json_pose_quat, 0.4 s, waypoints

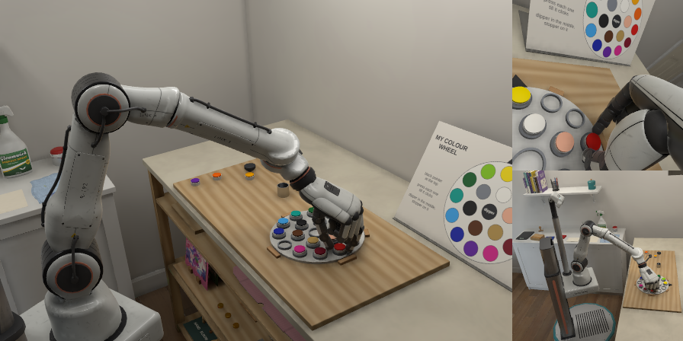R 546 -381 46, 0 0 -100, 35 -94 0, 13, tips 21 43 176, 22 91 178, 10 64 89, -15 61 80, -32 59 73. Base. Camera -442 -905 805, 71 55 -44, 58 -81 -7
{"arm": {"position": [0.546, -0.381, 0.046], "rotation": [0.002, 0.984, 0.176, 0.002], "gripper": 0.013, "thumb": [0.021, 0.043, 0.176], "index": [0.022, 0.091, 0.178], "middle": [0.010, 0.064, 0.089], "ring": [-0.015, 0.061, 0.080], "little": [-0.032, 0.059, 0.073]}, "base": [0.000, 0.000, 0.000]}

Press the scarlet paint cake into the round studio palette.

{"arm": {"position": [0.547, -0.379, 0.063], "rotation": [0.001, 0.983, 0.184, 0.001], "gripper": 0.015, "thumb": [0.021, 0.042, 0.176], "index": [0.022, 0.093, 0.178], "ring": [-0.014, 0.060, 0.080], "little": [-0.030, 0.059, 0.073]}}
